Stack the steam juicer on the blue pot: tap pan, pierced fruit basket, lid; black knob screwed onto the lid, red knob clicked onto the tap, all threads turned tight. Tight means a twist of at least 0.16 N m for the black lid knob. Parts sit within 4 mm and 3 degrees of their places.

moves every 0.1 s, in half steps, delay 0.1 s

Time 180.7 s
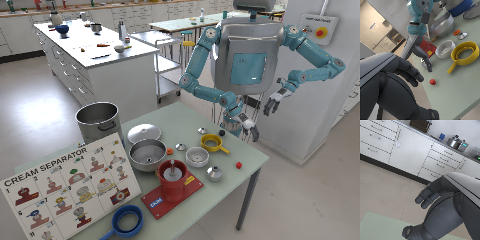C535 R590670452536593499538485409047t515516625i521578626m504578625e515632528 L619651482484598490580519556058t515490624i521417625m504417625e714609528

R460568455516532489500 L437528520506536486500
R462566455515532487500 L437528520504534486500e436494450
R465566456513532488500 L437528520504532486500
R466558460509530489500 L447526517503530487500
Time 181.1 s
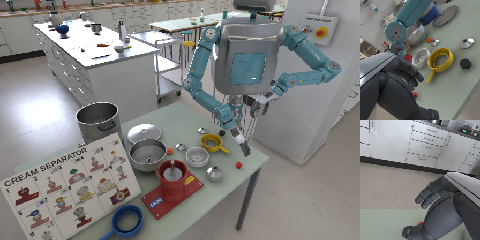C535 R582684442544590501515494401047t515516625i521578626m504578625e520634528 L606657487493600498594508534058t515490624i521417625m504417625e701608518

R472546468508524492500 L456520514501524489500
R484526482505514495500 L475510507501514496500
L492504502
L501500502500500500500
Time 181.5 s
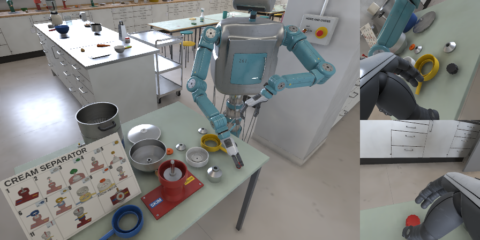C535 R577694436550586499498500400047t515516625i521578626m504578625e526634525 L597662490500600500598500518058t515490624i521417625m504417625e690608512

L501500502
hold
Rt500503500i500497500m500497500
R500506500t500506500i500495500m500495500
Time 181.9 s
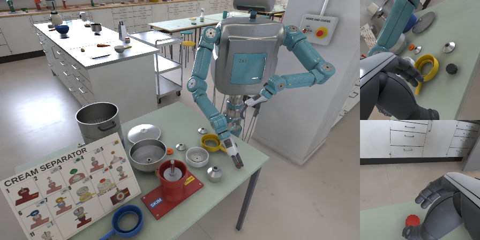C535 R577694436550586499498500400047t515516625i521578626m504578625e526634525 L597662490500600500598500517058t515490624i521417625m504417625e690608512

R500514500i500495500
R502524499t500505500i500494500m500495500
R502528499t500505500i500494500m500495500
R501526498t500505500i500494500m500495500
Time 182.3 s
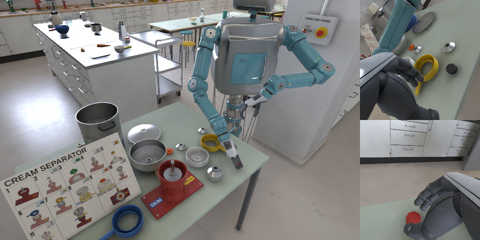C535 R577698436550586499498500400035t515521625i521572626m504572625e527634525 L597662490500600500598500518058t515490624i521417625m504417625e690608512

R499518498t500505500i500494500m500495500
R500510500t500505500i500494500m500495500
Rt500505500i500494500m500495500
Rt500503500i500499500m500495500
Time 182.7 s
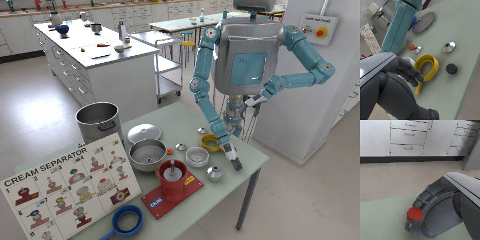C535 R577701435550586499498500400024t515527625i521565626m504566625e530634524 L597662490500600500598500518058t515490624i521417625m504417625e690608512

Rt500500499m500495500
Rt500503499i500496499m500499500
Rt500510498i500492498m500499499
Rt501516496i500489497m500498498
